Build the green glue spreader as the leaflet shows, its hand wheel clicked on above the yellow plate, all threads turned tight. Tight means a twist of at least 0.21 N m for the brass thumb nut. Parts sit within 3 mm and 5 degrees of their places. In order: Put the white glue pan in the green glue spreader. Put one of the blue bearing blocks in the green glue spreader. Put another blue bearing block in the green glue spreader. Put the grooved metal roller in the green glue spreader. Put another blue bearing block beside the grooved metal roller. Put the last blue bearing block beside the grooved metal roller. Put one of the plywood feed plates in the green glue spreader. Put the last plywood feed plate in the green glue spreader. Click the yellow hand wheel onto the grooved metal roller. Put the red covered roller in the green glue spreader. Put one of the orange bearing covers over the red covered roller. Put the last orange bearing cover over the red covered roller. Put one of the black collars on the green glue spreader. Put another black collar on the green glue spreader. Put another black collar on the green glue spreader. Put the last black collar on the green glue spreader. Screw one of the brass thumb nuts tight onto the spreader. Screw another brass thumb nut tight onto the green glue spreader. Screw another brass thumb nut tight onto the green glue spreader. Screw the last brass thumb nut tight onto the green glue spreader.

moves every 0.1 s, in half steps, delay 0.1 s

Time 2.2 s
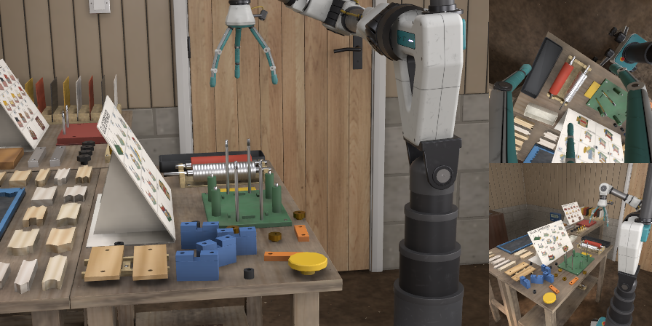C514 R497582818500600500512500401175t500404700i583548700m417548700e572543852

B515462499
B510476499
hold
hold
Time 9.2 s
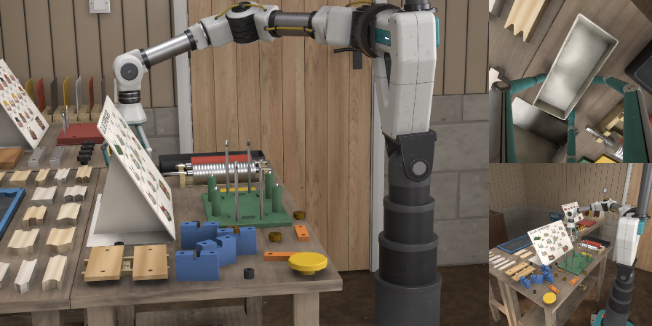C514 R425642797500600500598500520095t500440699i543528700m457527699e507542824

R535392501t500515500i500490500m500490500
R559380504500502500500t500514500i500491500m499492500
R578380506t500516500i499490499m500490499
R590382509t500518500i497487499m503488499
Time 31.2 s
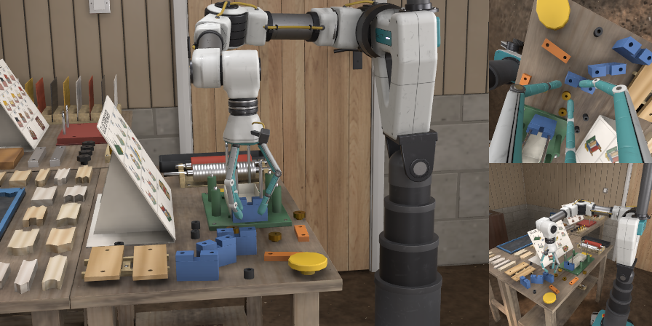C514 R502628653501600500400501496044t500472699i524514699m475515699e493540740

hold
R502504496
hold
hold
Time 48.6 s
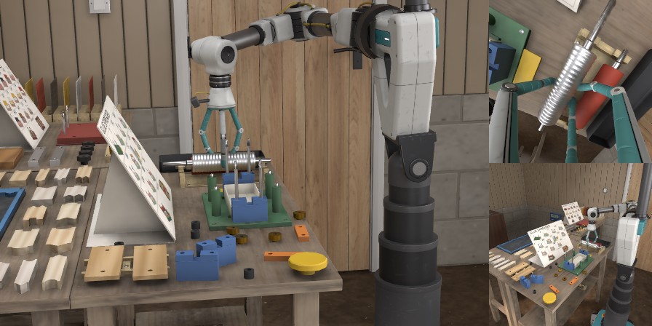C514 R487629795500600500493500600043t500457699i516513697m485514698e549544858

R512370453500532500500
R515396439499540498500
R517422432499548498500
R517438429499550498500
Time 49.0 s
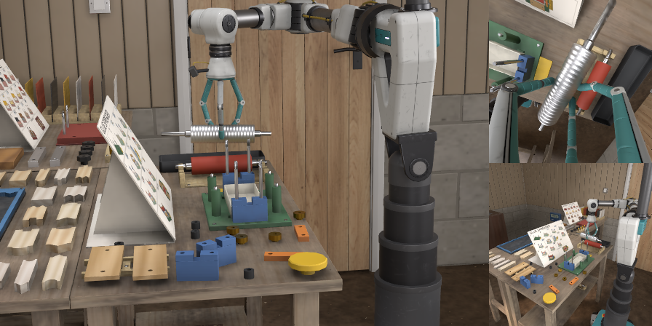C514 R488611788500600500509500600043t500457699i516513697m485514698e544539855

R519448428500552500500
R519454425498552501500
R520460423498552501500
R519466422498550501500
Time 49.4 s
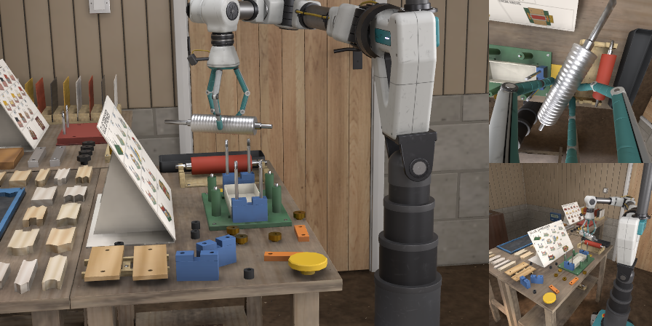C514 R490604777500600500536500593043t500457699i516513697m485514698e537536851

R521470421499550498500e454474466
R519476419499550498500
R521480418497552500500
R522484416498552501500
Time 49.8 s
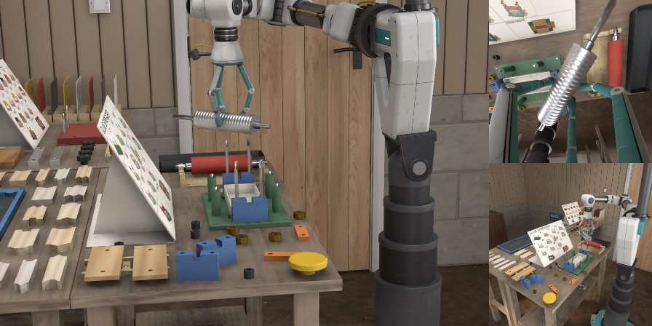C514 R493601766501600500560499580043t500457699i516513697m485514698e528532844

R522488416498552501500
R522490416498552501500
R524490415498552501500
R524490415498552501500e452480446
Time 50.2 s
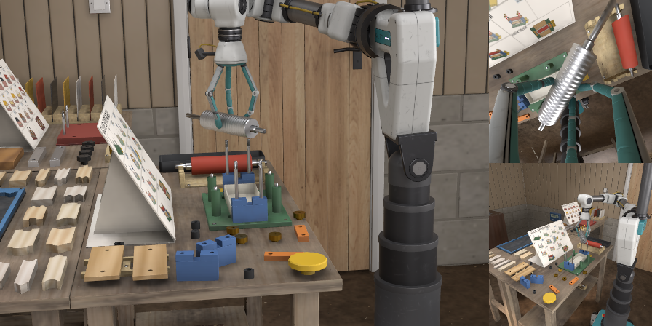C514 R495600753500600500580499560043t500457699i516513697m485514698e519529836

R525490414498550501500e454478445
R525492414498550501500e454478439
R525498417498552501500e457482439
R526510418498552501500e457490436
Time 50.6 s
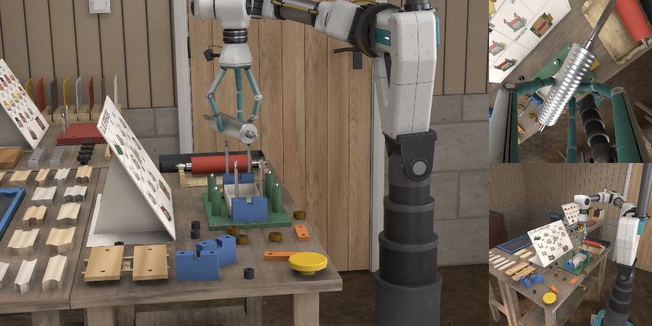C514 R499600740500600500593500537043t500457699i516513697m485514698e510526825

R526538424498548501500e459502438
R525568435498542501500
R521596455498528501500
R517610477
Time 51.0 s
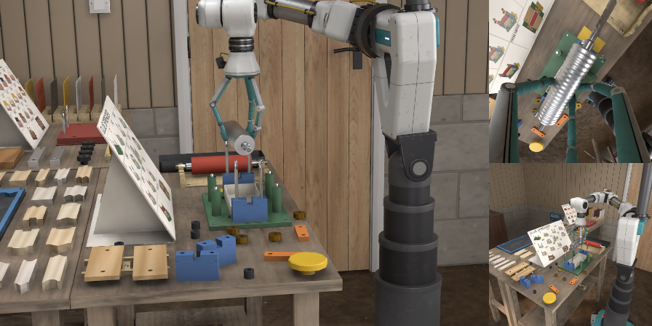C514 R502608728500600500599500512043t500457699i516513697m485514698e503527815

R513602491498506501500
R510582499e494538500
R507556499
R504536499
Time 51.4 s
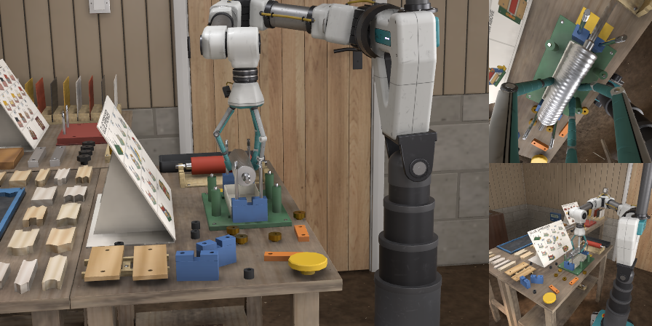C514 R504625727501600500600499508043t500457699i516513697m484513698e501535814

R504518499
hold
hold
hold
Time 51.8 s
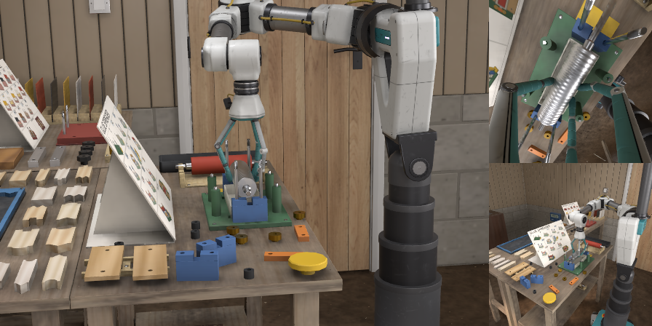C514 R504629727500600499600500508043t500457699i516513697m484513698e501536813

Rt500534492i499479496m500478496
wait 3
R504494499498500501500
R506496498
R506500498
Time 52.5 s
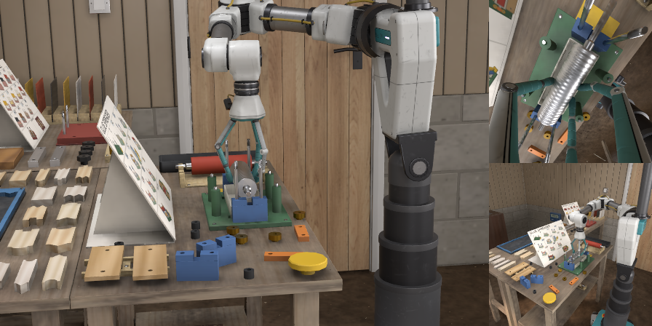C514 R504629727500600499600500508043t500457699i516513697m484514698e501537814

R504502499
R503504497
R502506499
R502504499
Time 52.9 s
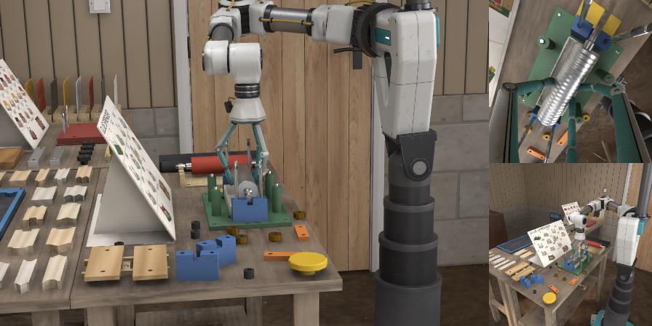C514 R504631727501600499600500508043t500457699i516513697m484514698e501538813

R503504497
R503504497
R503504497
R503506497
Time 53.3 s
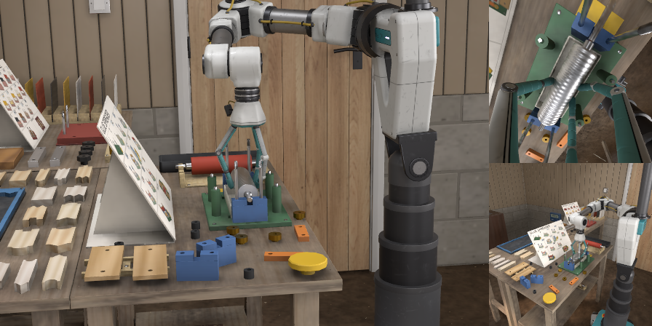C514 R504634727500600499600500508043t500457699i516513697m484514698e500539813

R503502500
hold
R503494500
R503492497501500502500
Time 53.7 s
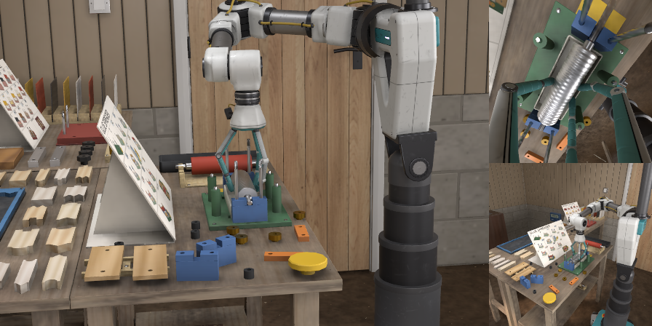C514 R504635727500600499600500508043t500457699i516513697m484514698e500540813

R503492497
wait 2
R503498497t500517497i498493498m502493498
Rt500501500i500500501m501500500
Rt500499500i501500500m499500500
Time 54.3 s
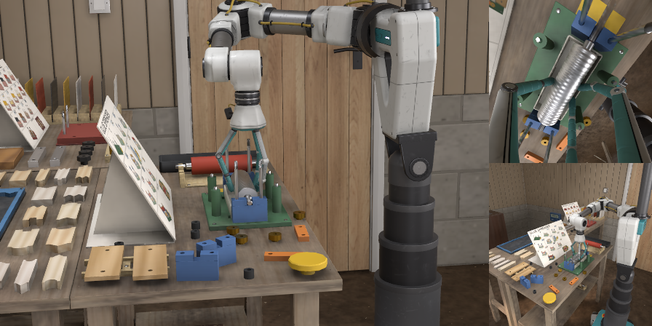C514 R504635727500600499600500508044t500457699i515514697m485514698e500540813

Rt500498500i502500500m497500500
Rt500499500i503500500
Rt500498500i503501500m496501500
Rt500492500i515506501m485505501
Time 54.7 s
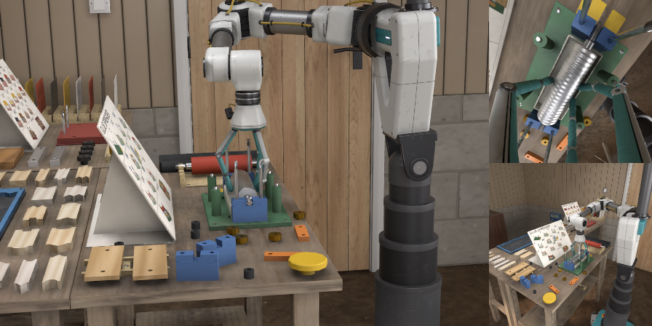C514 R504635727500600499600500508049t500454699i518515698m483515698e500540813

Rt500488500i523509501m476510501
Rt500493500m481508501
Rt500499500i510504501m490504501
Rt500504500
